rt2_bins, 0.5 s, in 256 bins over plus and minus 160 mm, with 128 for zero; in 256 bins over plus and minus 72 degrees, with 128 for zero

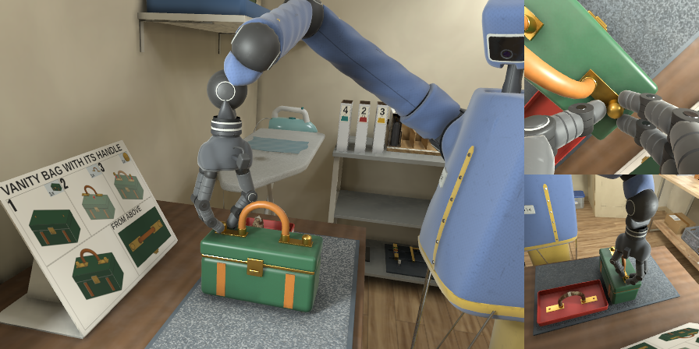R 659 233 162, 0 1 -100, 83 56 0, 12, tips 0 -18 176, 15 17 177, -15 17 178. Camera 497 1051 496, 10 -96 -27, -99 -12 5

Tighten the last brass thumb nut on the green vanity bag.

0 130 127 128 127 127 212 223 128 126 128 128 128 129 128 129 128
